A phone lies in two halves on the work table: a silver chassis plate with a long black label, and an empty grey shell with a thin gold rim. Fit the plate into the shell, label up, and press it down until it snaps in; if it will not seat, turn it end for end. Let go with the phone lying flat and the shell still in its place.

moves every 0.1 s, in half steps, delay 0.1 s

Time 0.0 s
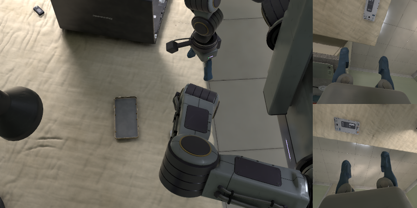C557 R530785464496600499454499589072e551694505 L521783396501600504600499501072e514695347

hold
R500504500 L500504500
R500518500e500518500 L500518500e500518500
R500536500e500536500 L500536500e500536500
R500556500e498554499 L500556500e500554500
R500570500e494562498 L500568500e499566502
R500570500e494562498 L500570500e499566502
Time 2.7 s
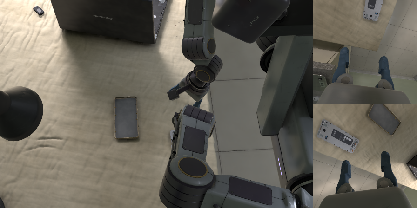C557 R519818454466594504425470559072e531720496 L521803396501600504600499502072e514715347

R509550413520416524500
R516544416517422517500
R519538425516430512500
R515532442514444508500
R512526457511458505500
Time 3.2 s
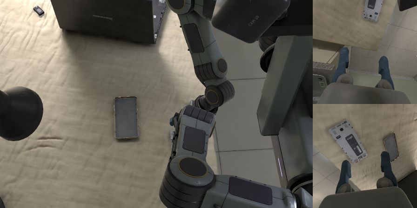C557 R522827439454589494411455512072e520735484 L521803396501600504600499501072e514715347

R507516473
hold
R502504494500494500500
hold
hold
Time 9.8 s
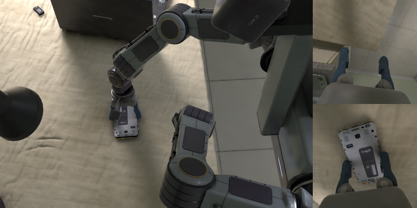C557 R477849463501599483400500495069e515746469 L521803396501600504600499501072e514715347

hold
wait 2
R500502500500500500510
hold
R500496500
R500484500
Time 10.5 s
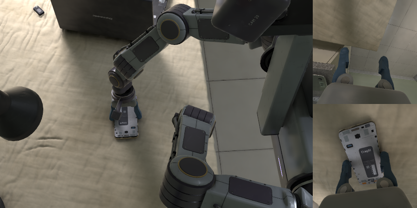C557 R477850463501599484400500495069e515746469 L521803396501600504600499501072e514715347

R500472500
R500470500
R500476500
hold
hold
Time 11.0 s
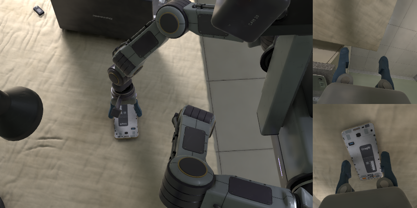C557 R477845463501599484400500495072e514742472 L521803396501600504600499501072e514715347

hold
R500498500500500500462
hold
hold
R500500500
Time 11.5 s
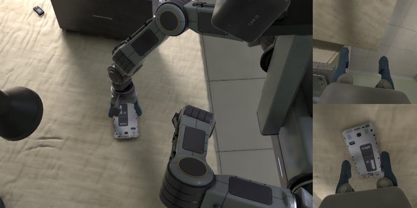C557 R477845463501599484400500495066e514741472 L521803396501600504600499501072e514715347

hold
hold
hold
hold
hold
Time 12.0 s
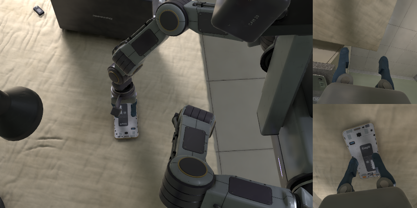C557 R477845463501599484400500495034e514741472 L521803396501600504600499501072e514715347

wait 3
R500510500
R500520500
R501524498
R501522498
R500518500
R500516500
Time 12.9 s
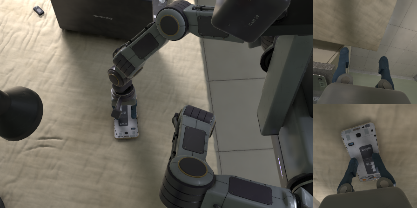C557 R477848463501599483400500495034e514744470 L521803396501600504600499501072e514715347

R500514500
R500516500
hold
hold
hold
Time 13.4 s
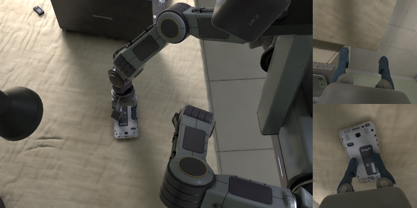C557 R477849463501599483400500495034e515746469 L521803396501600504600499501072e514715347

hold
R501498498500500503500
R503480500504500505500
R506454499509500514500
R510432500514502525538
R514426501518502533500
R517430497519504538500
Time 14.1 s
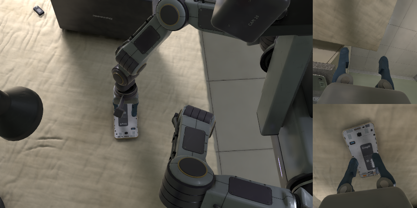C557 R478841463490599490401490495036e515735476 L521803396501600504600499501072e514715347

R518440496521504540500
R517446497522504541500
R517452497522504541500
R516458499521502540500
R514468498518502533500
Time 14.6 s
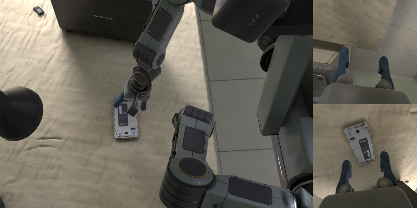C557 R481831463465593503407465494072e519726483 L521803396501600504600499501072e514715347

R510476500514502525500e511498515
R506484499508502516500e505500511
R503492500
hold
hold
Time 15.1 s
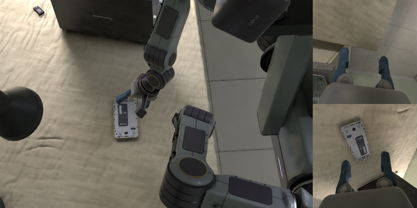C557 R482828463454588509411455492072e520725485 L521803396501600504600499501072e514715347

hold
hold
hold
hold
hold
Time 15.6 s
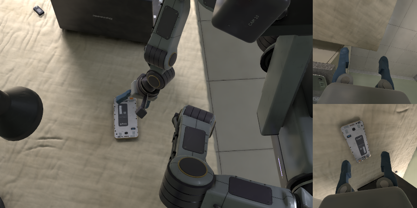C557 R482828463454588509411455493072e520725485 L521803396501600504600499501072e514715347

hold
hold
hold
hold
hold
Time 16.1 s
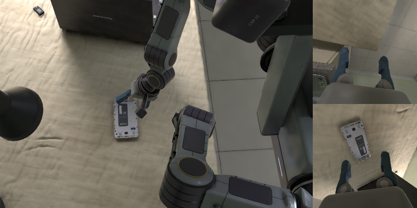C557 R482828463454588509411455493072e520725485 L521803396501600504600499501072e514715347

done
